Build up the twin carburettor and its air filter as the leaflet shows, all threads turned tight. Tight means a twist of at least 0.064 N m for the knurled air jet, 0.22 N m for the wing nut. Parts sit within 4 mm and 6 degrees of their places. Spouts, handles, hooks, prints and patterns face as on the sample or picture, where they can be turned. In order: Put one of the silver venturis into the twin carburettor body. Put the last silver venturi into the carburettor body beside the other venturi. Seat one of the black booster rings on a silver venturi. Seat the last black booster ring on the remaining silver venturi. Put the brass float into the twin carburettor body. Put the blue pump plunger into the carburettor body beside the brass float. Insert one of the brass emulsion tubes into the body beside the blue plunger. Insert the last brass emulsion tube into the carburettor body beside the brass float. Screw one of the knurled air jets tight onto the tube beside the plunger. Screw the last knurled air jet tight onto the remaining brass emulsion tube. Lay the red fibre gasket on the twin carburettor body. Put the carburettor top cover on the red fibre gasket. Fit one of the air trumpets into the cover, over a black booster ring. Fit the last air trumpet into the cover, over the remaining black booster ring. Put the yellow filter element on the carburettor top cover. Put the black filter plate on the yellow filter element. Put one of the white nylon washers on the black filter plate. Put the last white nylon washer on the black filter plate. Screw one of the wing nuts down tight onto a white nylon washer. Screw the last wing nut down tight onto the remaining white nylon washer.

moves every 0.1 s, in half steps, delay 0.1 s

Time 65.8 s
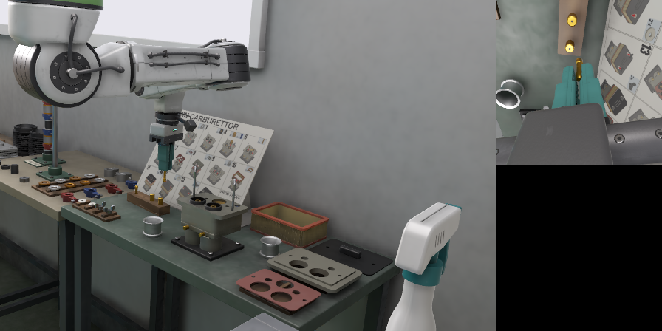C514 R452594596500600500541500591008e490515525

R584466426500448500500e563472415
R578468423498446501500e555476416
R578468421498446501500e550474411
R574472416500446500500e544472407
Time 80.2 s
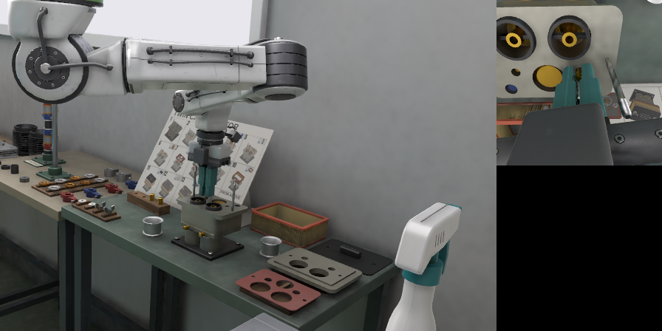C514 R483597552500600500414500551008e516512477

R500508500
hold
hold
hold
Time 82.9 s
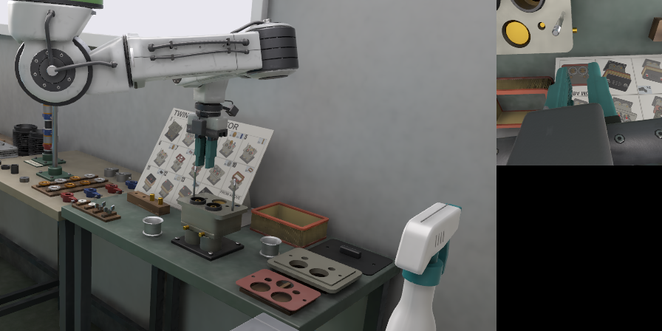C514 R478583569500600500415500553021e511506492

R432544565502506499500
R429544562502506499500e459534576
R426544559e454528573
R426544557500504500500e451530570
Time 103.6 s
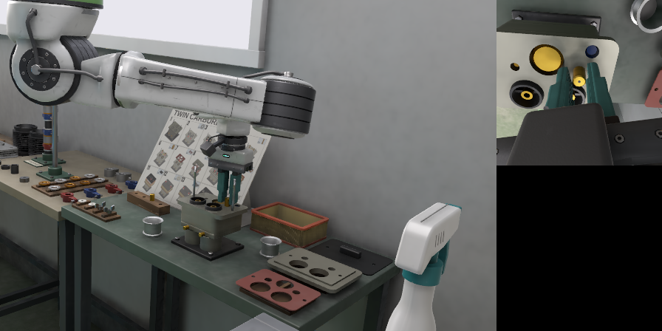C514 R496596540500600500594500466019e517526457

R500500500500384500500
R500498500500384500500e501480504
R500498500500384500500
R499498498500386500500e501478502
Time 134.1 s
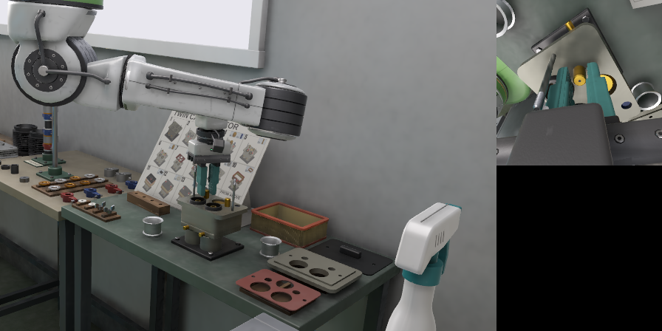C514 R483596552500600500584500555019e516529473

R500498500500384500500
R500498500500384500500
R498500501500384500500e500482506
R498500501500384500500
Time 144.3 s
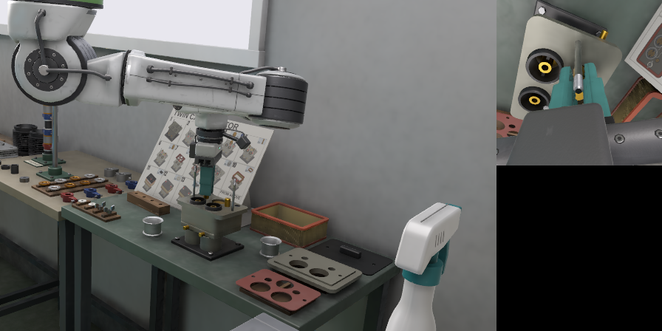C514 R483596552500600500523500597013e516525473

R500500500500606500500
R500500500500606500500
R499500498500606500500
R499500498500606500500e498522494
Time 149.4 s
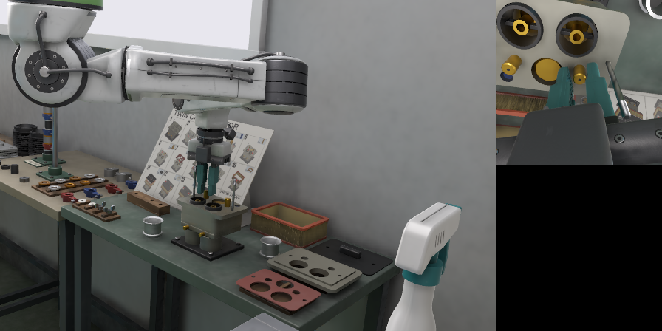C514 R483596552500600500406500534018e516519475

hold
R499500498500500500482
hold
hold
R500498500
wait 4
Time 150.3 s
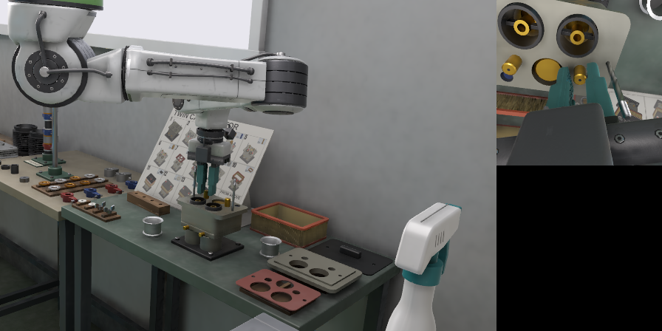C514 R483596552500600500406500534018e516519475

hold
hold
R500500500500524500500
R500500500500564500500e500502500
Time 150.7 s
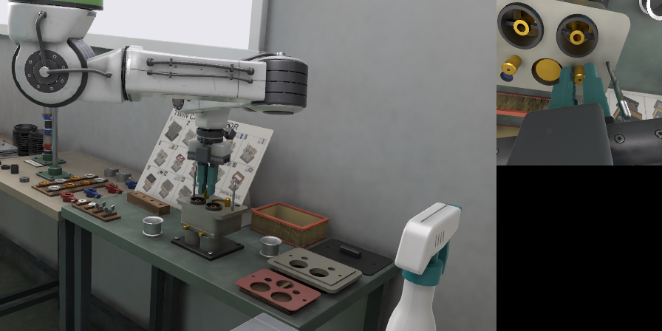C514 R483596552500600500407500536013e516519475

R500500500500594500500
R500500500500604500500
R500500500500606500500
R500500500500606500500e499516498
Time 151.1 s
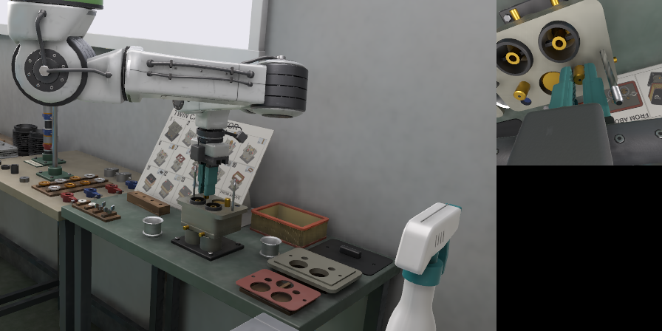C514 R483596552500600500441500581013e516521474

R500500500500606500500
R500500500500608500500
R500500500500608500500e498516501
R500500500500606500500
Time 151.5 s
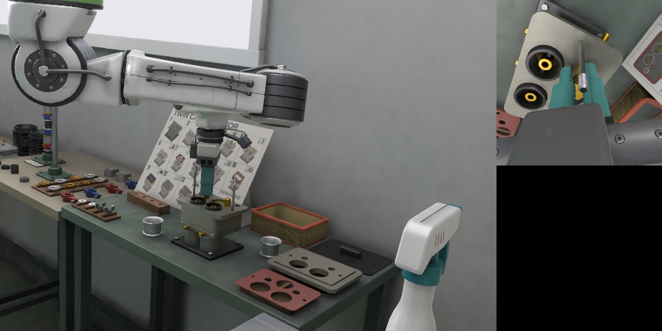C514 R483596552500600500514500599013e516525473

R500500500500606500500
R500500500500606500500e499518496
R500500500500606500500
R500500500500606500500
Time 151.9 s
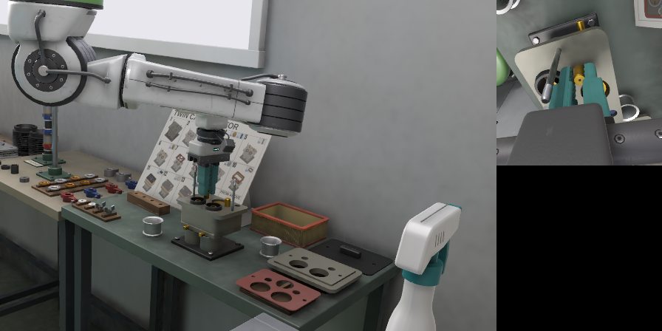C514 R483596552500600500579500561013e516529473

R499500498500606500500e497518499
R499500498500606500500
R499500498500606500500
R499500498500606500500e496522499
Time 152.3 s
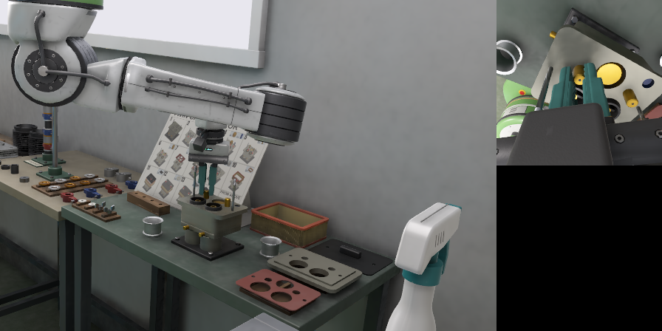C514 R483596552500600500598500479013e515534472

R499500498500606500500
R499500498500606500500
R500500500500606500500e496522499
R500500500501606502500
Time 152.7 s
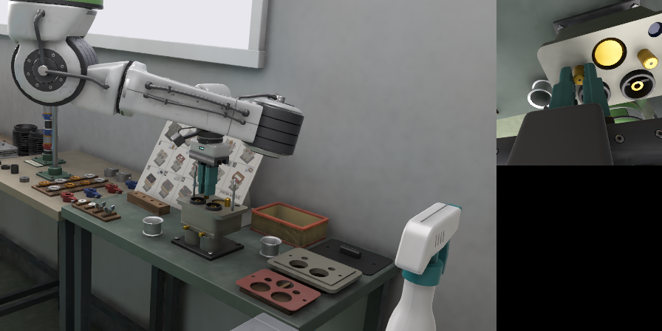C514 R483596552501600500563500422013e514538472

R500500500501606502500
R500500500500608500500e494524500
R497500499500584500500
R498500501500542500500
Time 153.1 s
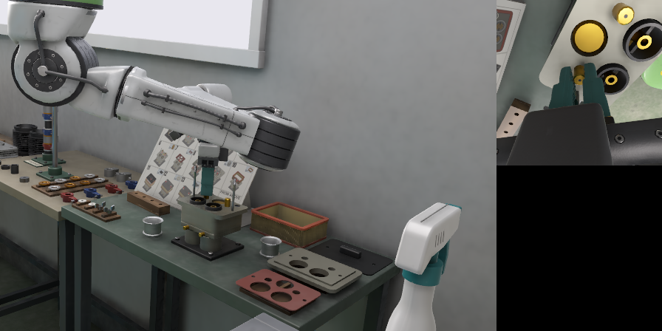C514 R483596552500600500490500400013e513543472

R500500500500474500500
hold
hold
hold
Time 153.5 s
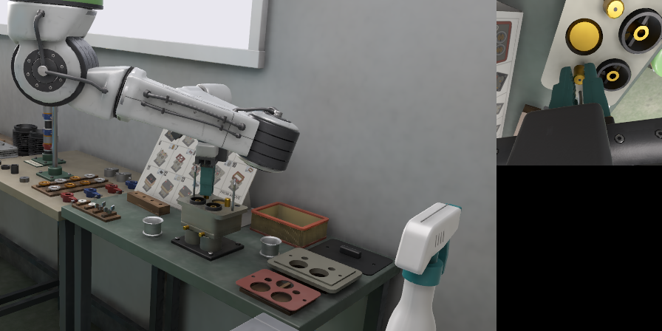C514 R483596552500600500488500401013e513544472

hold
R500500500500530500500
R500500500500560500500
R500500500500574500500e494520500
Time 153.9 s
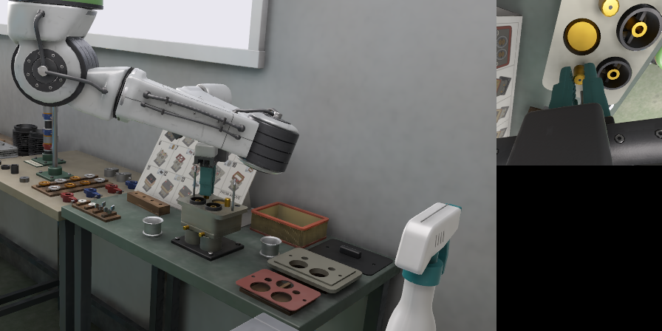C514 R483596552500600500474500403013e513544472

R500500500500572500500
R500500500500546500500
R500500500500518500500
hold
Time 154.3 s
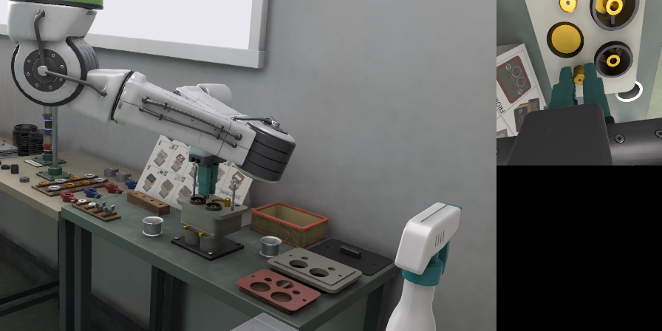C514 R483596552500600500439500421013e511548472

hold
R500500500500500500510
R501500502500500500506
hold
hold
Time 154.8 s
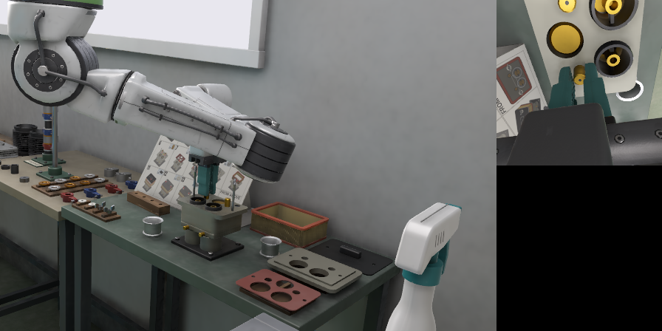C514 R483596552500600500438500421019e511548472

R499498498
hold
hold
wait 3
R499472498500500500540e506482500
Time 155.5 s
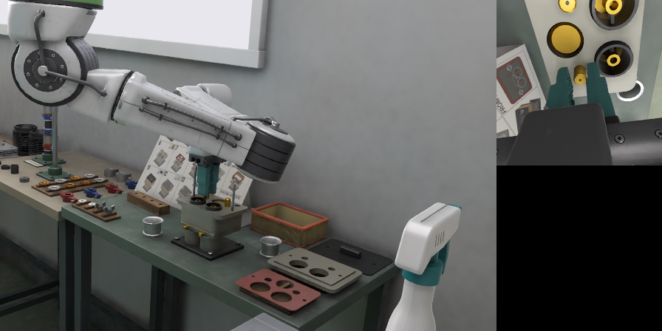C514 R483596552500600500438500421019e511548472

R501444491500498500540e514458498
R507428468500486500540e525422473
R514426443500470500540e526414444
R521432428500448500540e521408426
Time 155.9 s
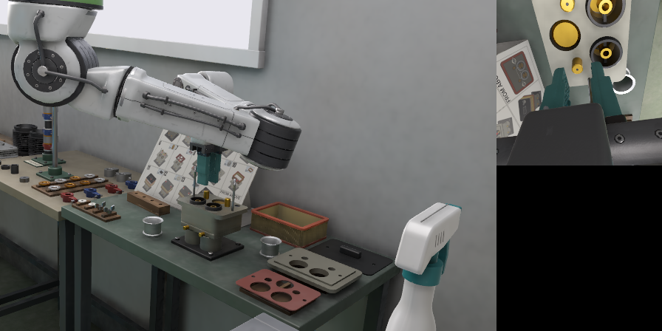C514 R483586549500600500441500419031e514540470

R526444429500430500532e513426416
R530454434500420500500e505452421
R529460440498418501500
R529472445498416501500
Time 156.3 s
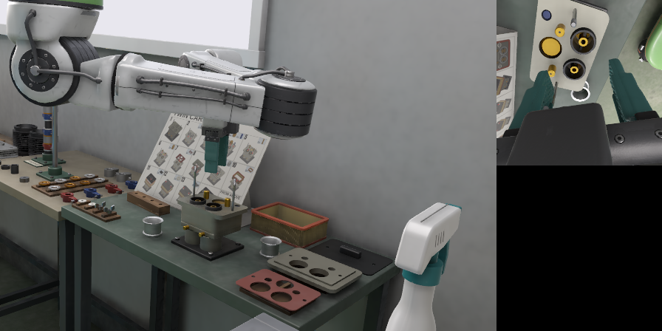C514 R489574535501600501484501401067e517525454

R528486449498416501500
R527502452500416500500
R528514456500418500500e488512443
R528526456498418501500
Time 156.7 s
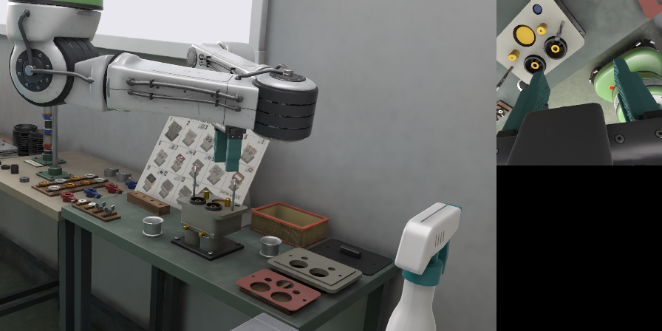C514 R495571523500600501550501413072e515525438

R526534456498416501500
R526538456500416500500
R526538456500418500500
R528538456500418500500e479514446
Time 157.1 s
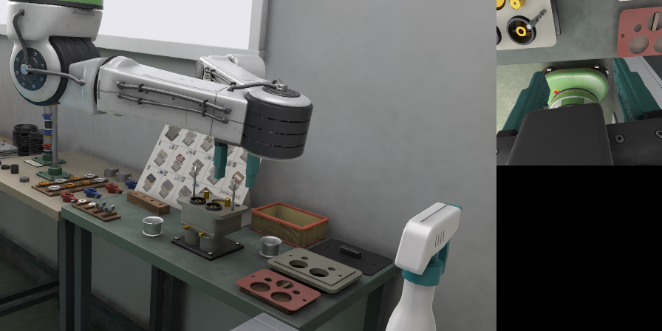C514 R501578513500600500590500457072e511531427

R530540455499416498500
R531540452499416498500
R531544452500416500500
R536546447500418500500
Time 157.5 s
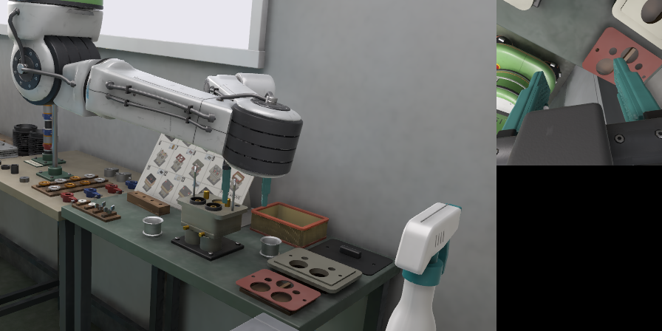C514 R507586505500600500600500508072e507533419

R538550442500418500500e469504447
R543556436500424500500e467502448
R546562433499436498500e465506450
R545568438499458498500e468514458
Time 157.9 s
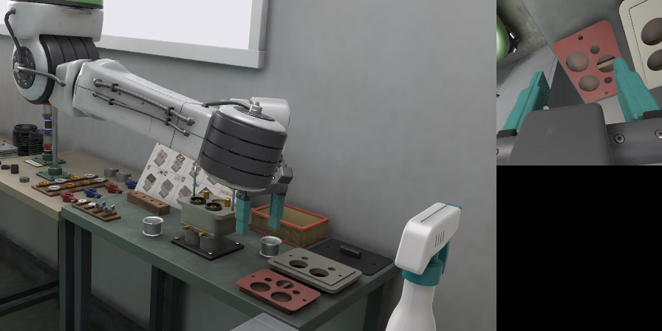C514 R515597493499600500579501562072e501534408

R538570446500480500500
R523566466500494500500
R510554486
R501534497
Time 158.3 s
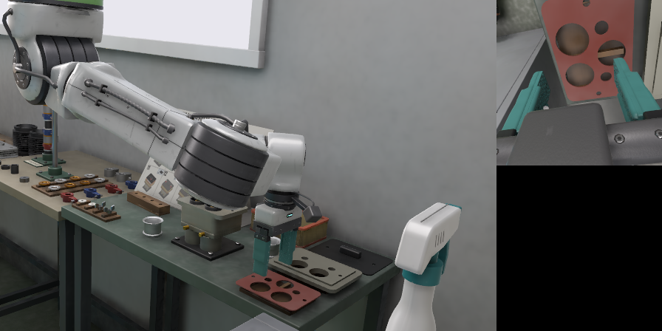C514 R523613482499600500565501576072e494541402

R500514500
hold
hold
hold
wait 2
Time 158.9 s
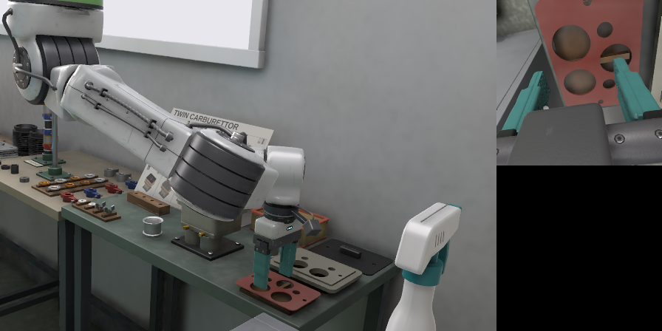C514 R523616481500600500565500576072e494542402

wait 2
R498512501
R497526499
R499530498
R501524497
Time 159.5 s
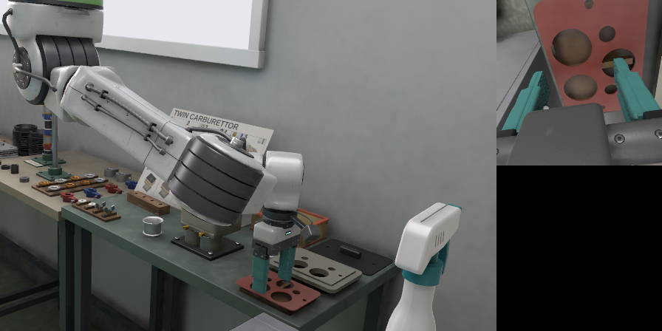C514 R523620481500600500565500576072e494544402

R500514500
R498508501
R500502500
hold
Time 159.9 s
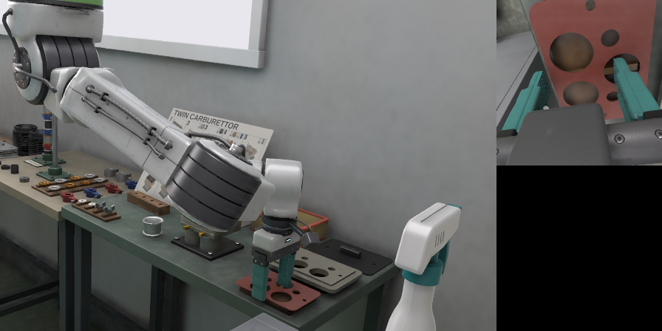C514 R523622481500600500565500576072e493546403

hold
R500500500
hold
R500500500500500500482
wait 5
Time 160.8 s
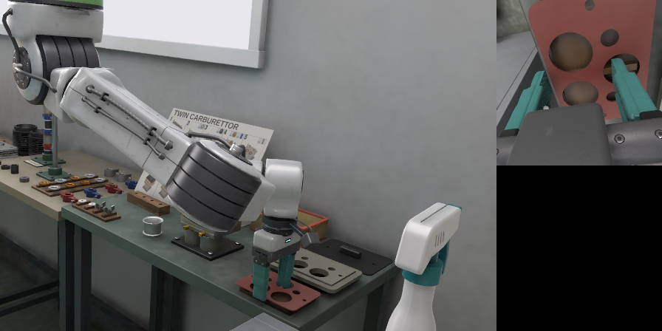C514 R523622481500600500565500576063e494546403

hold
hold
R499486503
R495460506500500500490
R490434516
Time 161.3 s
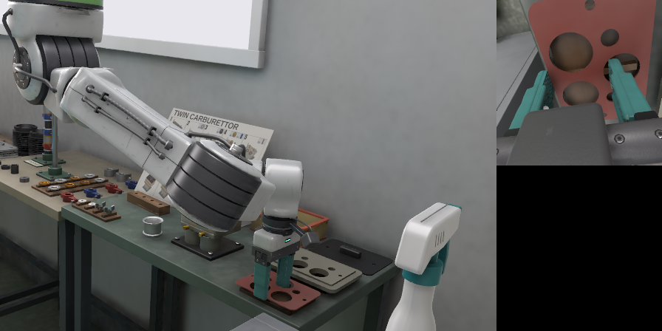C514 R523621481500600500565500576062e494545403

R480418529
R473412540
R468412546
R467412548
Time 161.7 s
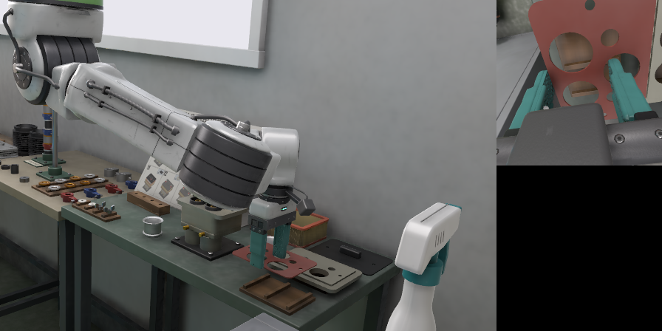C514 R519605487500600500565500576062e497538404

R468412550e534446535
R468412550e533446540
R467410548e531448545
R464418553e531452551
